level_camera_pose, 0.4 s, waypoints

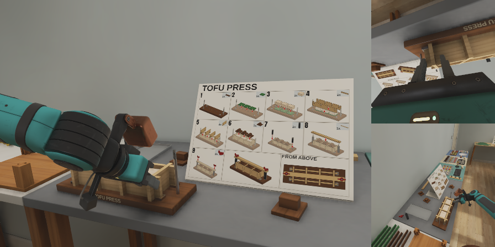R -109 263 588, 34 66 66, -89 -1 46, 34. Base. Camera 1185, -2 22 98, 100 7 0
R473566397534566566411499546034 B500500500

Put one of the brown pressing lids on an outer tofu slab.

R473563397535566566412499547044
